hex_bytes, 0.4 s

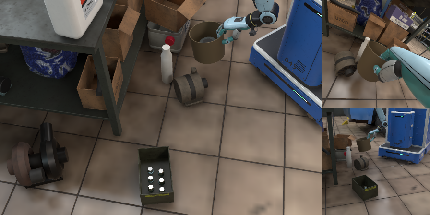R 259 1314 1282, -17 98 -4, -87 -13 48, 0, tips 23 70 136, 25 82 150, 5 84 151, -15 91 146, -34 89 130. Camera 1604, -3 82 57, 100 4 0

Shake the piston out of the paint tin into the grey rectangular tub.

C887AD81287F98579DFFF800800800800800800800800800800800800800800800
